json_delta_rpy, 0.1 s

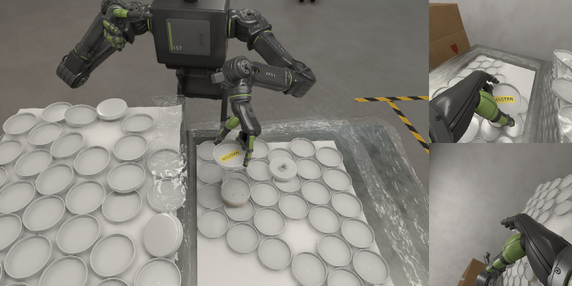R 411 -84 480, 44 89 14, 90 -44 -3, 96, tips 15 -12 123, 21 106 124, 4 106 125, -13 107 122, -28 104 102. L 617 206 241, 44 -36 -82, -61 -79 2, 63, tips 15 6 124, 15 -99 125, 6 -45 63, -10 -43 56, -22 -42 51. Camera 1166 217 880, -67 -7 -74, -11 99 1

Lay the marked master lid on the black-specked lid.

{"left": {"position": {"x": -1.1, "y": 5.0, "z": -24.0}, "rotation": {"roll": 0.2, "pitch": -0.2, "yaw": 1.9}, "grip": 0.49}}
